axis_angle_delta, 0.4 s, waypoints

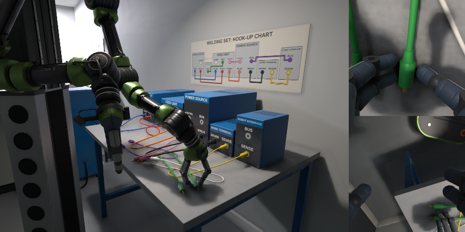R 230 -292 1001, 6 2 -100, -30 95 0, 84, tips 0 -51 145, 12 50 147, -12 50 147. L 464 -111 818, -2 -11 -99, 99 16 -3, 22, tips 0 20 145, 12 -20 146, -12 -19 146. Base. Camera 362 -800 1230, 4 97 -22, 100 -4 0

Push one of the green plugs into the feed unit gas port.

right position: 0.0 0.0 0.0; gripper: 8.4; thumb: 0.0 0.0 0.0; index: 0.0 0.0 0.0; middle: 0.0 0.0 0.0
left position: 0.0 0.0 -0.1; rotation: -0.48 -0.80 0.36 0.1; gripper: 2.0; thumb: 0.0 -0.2 0.0; index: 0.0 0.4 0.0; middle: 0.0 0.4 0.0
base: 0.0 0.0 0.0
